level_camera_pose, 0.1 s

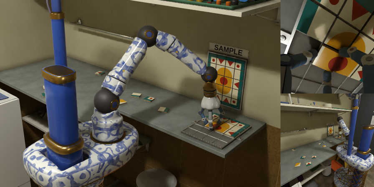R 345 813 1546, 12 99 0, 72 -9 -69, 52, tips 0 -30 146, 31 17 146, -31 18 147. Base. Camera 838, 0 39 92, 100 -1 0
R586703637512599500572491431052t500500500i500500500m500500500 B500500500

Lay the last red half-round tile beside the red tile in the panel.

R586703637512599500572491431054t500498500i501500500m499500500
